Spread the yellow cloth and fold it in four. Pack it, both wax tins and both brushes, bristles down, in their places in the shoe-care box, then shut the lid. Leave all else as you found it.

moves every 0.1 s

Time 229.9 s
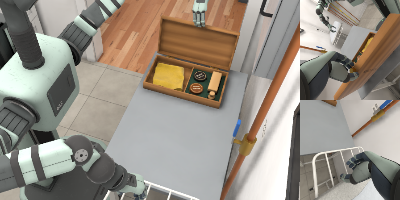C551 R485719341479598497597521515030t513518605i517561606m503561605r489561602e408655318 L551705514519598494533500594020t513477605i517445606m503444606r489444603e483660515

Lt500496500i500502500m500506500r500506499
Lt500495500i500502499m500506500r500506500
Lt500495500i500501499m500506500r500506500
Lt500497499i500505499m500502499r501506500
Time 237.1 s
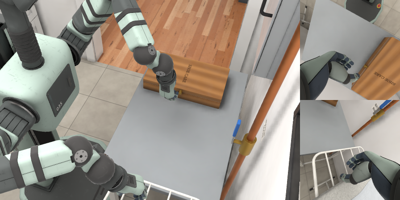C551 R485719341479598497597521515030t513518605i517561606m503561605r489561602e408655318 L522723442545559567521420557028t513481605i518441605m503441605r490440602e474637468

hold
L499500501
hold
hold
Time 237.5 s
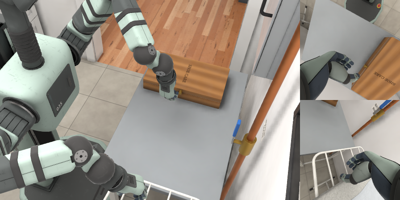C551 R485719341479598497597521515030t513518605i517561606m503561605r489561602e408655318 L522723442545559567521420557028t513481605i518441605m503441605r490440602e474637468

hold
hold
hold
hold
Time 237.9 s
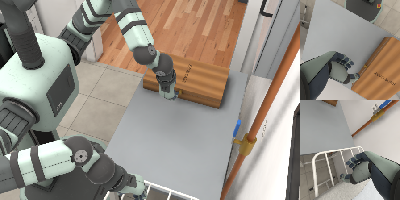C551 R485719341479598497597521515030t513518605i517561606m503561605r489561602e408655318 L522723442545559567521420557028t513481605i518441605m503441605r490440602e474637468

done
